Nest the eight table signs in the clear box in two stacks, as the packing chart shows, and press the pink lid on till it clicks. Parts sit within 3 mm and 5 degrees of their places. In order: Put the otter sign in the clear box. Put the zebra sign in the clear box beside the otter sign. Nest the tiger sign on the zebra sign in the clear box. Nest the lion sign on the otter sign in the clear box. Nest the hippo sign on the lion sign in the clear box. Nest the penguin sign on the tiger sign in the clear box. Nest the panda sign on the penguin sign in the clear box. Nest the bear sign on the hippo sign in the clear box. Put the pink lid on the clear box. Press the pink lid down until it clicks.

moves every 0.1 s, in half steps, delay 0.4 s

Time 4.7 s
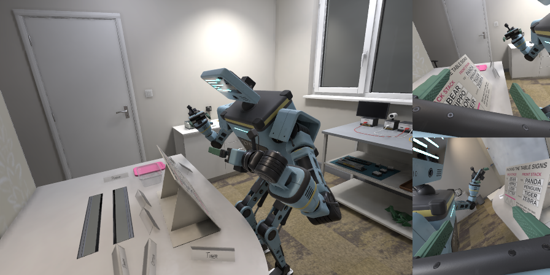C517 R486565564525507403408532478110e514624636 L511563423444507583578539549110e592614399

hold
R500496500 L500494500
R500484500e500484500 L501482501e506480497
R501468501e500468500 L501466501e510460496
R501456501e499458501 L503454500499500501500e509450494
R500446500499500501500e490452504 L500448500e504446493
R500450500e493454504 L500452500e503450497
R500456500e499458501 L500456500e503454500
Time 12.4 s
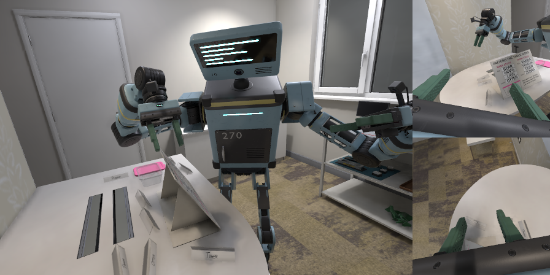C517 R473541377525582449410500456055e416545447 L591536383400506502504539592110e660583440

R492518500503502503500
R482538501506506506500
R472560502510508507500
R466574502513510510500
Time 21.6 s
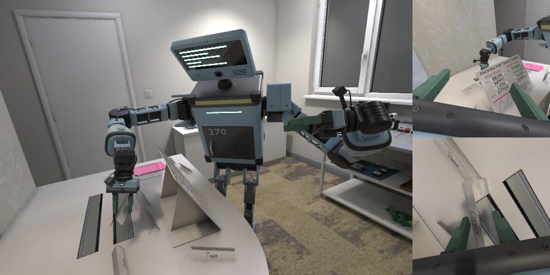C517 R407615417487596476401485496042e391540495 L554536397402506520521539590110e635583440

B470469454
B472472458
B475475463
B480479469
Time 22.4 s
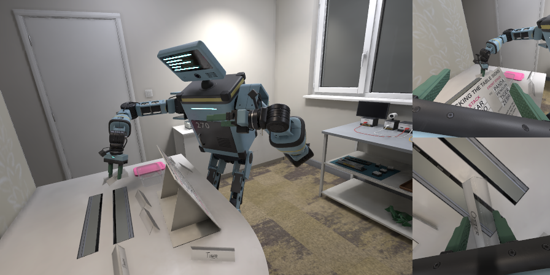C517 R368615491481596480404486523042e373540572 L504535431411507546545539580110e592583450

hold
R515502505500492500500
R532504513500482500500
R548508521500474500500
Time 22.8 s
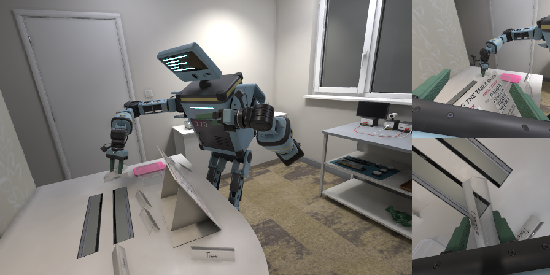C517 R363615504480596481405486528042e372540588 L497535438414507550548539578110e584583454

R560510525500468500500
R567510527500464500500
R567510527500462500500
R567512527500462500500
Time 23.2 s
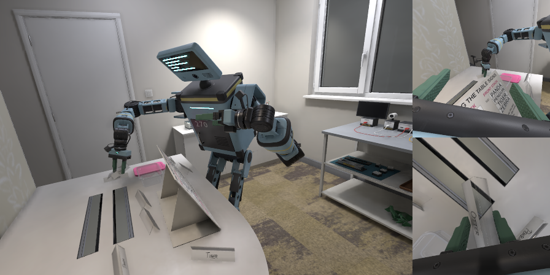C517 R368616505481596479403485519042e372540589 L497536437413506550548539578110e584583454

R567512529500464500500e500498517
R566510528501464499500
R563508525500464497500
R553508521499470499500
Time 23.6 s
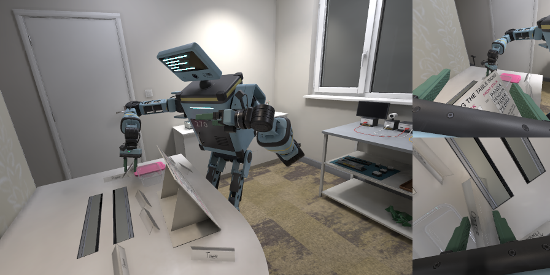C517 R383618511488596475402485491042e372541595 L497536437413506550548539578110e584583454

R541506516500480500500
R521504507500490500500
R506502503
hold
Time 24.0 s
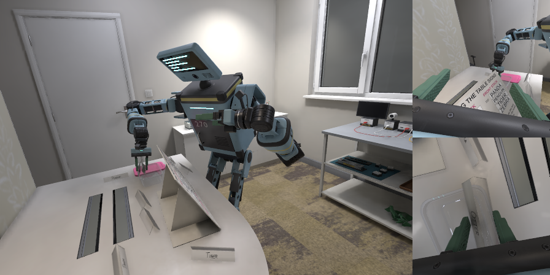C517 R397620517495596472408485465042e372541599 L497536437413506550548539578110e584583454

hold
hold
hold
hold
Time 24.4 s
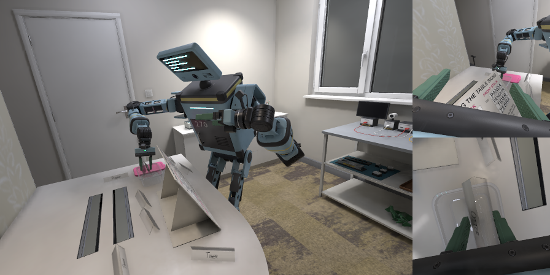C517 R401621518497596472410485459042e372542599 L497536437413506550548539578110e584583454

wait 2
R488506517500500497500
R480520534502500493500
R481548532
R487570521500500497500e503522503
R493568510e502522490
R499552501e500520486
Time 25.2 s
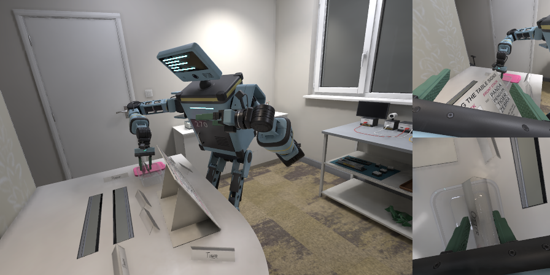C517 R399622521499596472410487459042e372542601 L497536437413506550548539578110e584583454

R501536501
R501522501
R500512500
hold
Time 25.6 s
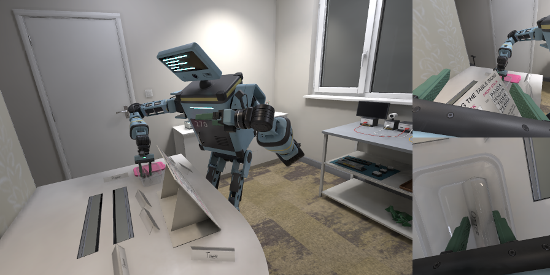C517 R397636525501596473410489459042e373546604 L497536437413506550548539578110e584583454

R500504500501500499500
hold
hold
R500504500500500500503
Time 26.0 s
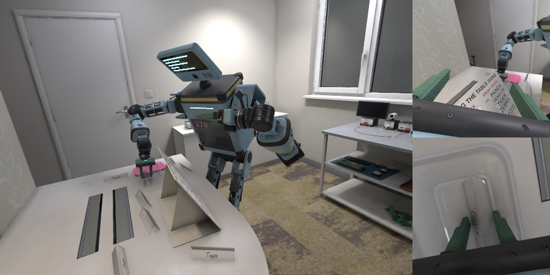C517 R397640525500596472410489459042e373549602 L497536437413506550548539578110e584583454

hold
R500500500
R500486500
R499466499
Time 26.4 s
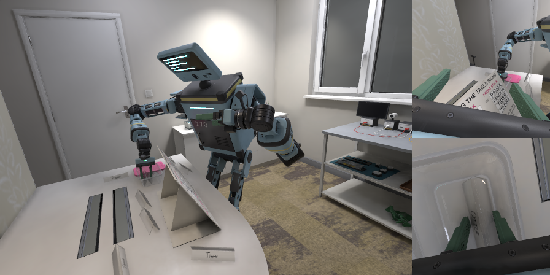C517 R397640525501596473410489459042e373549602 L497536437413506550548539578110e584583454

R499440499
R500418500
R502406490500500497500e501462513
R503412475500498494500e499460496
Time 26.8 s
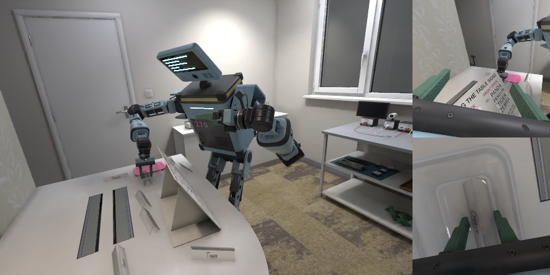C517 R397638525501596473410489459045e373549603 L497536437413506550548539578110e584583454

R508446442499496490500
R514484414499494484500
R517508400499492482500
R516518398496492482500
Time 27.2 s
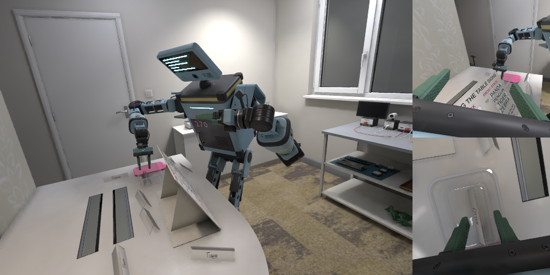C517 R397620523502596472409490459045e373542607 L497535438413506550548539578110e584583454

R517520400495492483500
R516520401497492483500
R514520400497492483500e521528410
R514520403496494484500e527532416
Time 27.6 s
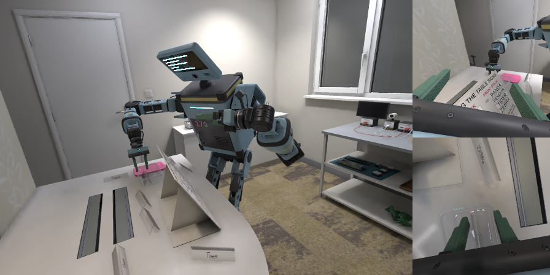C517 R400617504515595472411500454045e372540593 L497536437413506550548539578110e584583454

R513516421496494487500e527532433
R509512444496494490500e523524452
R503508472497498494500
R500502492
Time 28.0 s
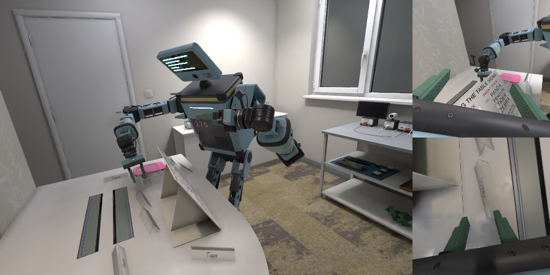C517 R403621482529591471415511449045e376546573 L497536437413507550548539578110e584583454

hold
hold
R506522494500500500506
R510546487500502500500
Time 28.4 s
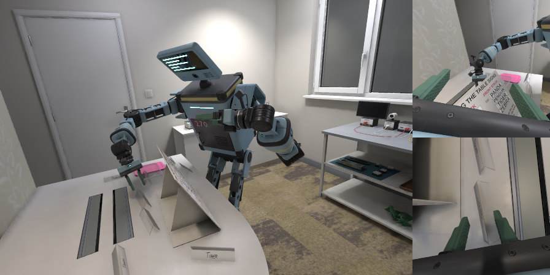C517 R405623472535589471417515446045e380551562 L497536437413506550548539578110e584582454

R513566482
R512572480
R509560486
R504538493
R503516497
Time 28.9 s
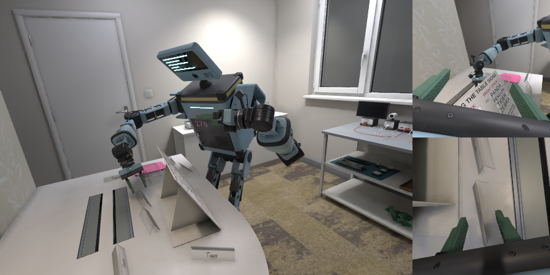C517 R406628471535589470417515447051e382554560 L497536437413506550548539578110e584582454

hold
hold
hold
R503512500501500499497
